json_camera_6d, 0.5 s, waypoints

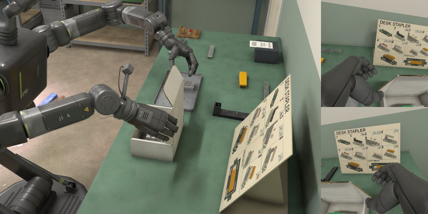R 8 45 1087, 29 25 92, 89 28 -36, 44, tips 14 17 124, 21 76 125, 3 77 125, -12 78 122, -28 79 110. L 81 -128 1348, -2 98 -17, -100 -3 -2, 45, tips 15 -17 125, 21 -77 125, 4 -76 125, -12 -77 122, -27 -77 110. Base. Camera 845, 1 -83 -56
{"right": {"position": [0.008, 0.045, 1.087], "rotation": [0.348, -0.926, 0.147, 0.892, 0.279, -0.355], "gripper": 0.044, "thumb": [0.014, 0.017, 0.124], "index": [0.021, 0.076, 0.125], "middle": [0.003, 0.077, 0.125], "ring": [-0.012, 0.078, 0.122], "little": [-0.028, 0.079, 0.110]}, "left": {"position": [0.081, -0.128, 1.348], "rotation": [0.027, -0.173, -0.984, -0.999, -0.027, -0.022], "gripper": 0.045, "thumb": [0.015, -0.017, 0.125], "index": [0.021, -0.077, 0.125], "middle": [0.004, -0.076, 0.125], "ring": [-0.012, -0.077, 0.122], "little": [-0.027, -0.077, 0.110]}, "base": [0.000, 0.000, 0.000]}

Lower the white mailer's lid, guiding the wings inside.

{"right": {"position": [0.039, 0.055, 1.078], "rotation": [-0.005, -0.988, 0.156, 0.989, -0.028, -0.146], "gripper": 0.046, "thumb": [0.015, 0.017, 0.124], "index": [0.021, 0.077, 0.125], "middle": [0.003, 0.077, 0.125], "ring": [-0.012, 0.078, 0.122], "little": [-0.027, 0.080, 0.109]}, "left": {"position": [0.115, -0.124, 1.348], "rotation": [-0.310, -0.279, -0.909, -0.931, -0.104, 0.349], "gripper": 0.046, "thumb": [0.015, -0.016, 0.125], "index": [0.021, -0.077, 0.126], "middle": [0.004, -0.077, 0.125], "ring": [-0.012, -0.078, 0.122], "little": [-0.028, -0.080, 0.110]}, "base": [0.000, 0.000, 0.000]}
